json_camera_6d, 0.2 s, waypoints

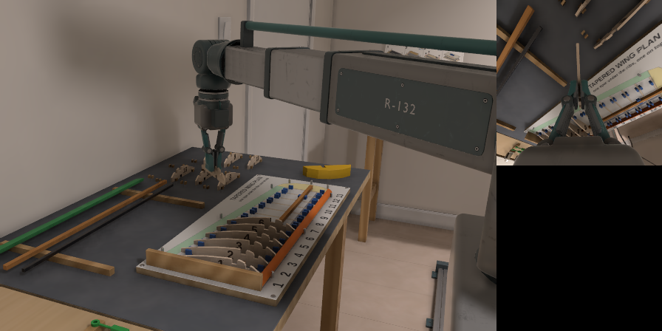R -76 -4 1082, -2 96 29, 90 -11 43, 3. Camera 397, 2 -96 -29
{"arm": {"position": [-0.076, -0.004, 1.082], "rotation": [-0.440, -0.271, 0.856, 0.898, -0.109, 0.427], "gripper": 0.003}}

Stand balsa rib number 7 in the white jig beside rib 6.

{"arm": {"position": [-0.045, 0.008, 1.045], "rotation": [-0.638, -0.229, 0.735, 0.770, -0.171, 0.614], "gripper": 0.000}}
